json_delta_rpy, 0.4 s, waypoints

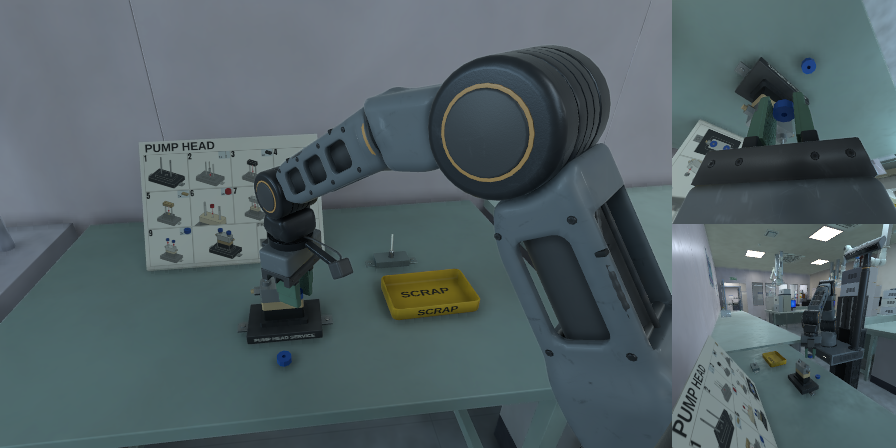R 425 304 128, 1 0 -100, -85 53 0, 24. Base. Camera -86 253 544, 87 -3 -49, -5 -100 -2

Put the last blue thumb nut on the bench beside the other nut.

{"arm": {"position": {"x": -17.8, "y": -17.7, "z": -18.6}, "rotation": {"roll": 0.2, "pitch": 0.7, "yaw": -48.4}, "grip": 0.00}, "base": {"forward": 0.2, "left": 0.0, "turn_left": 0.0}}
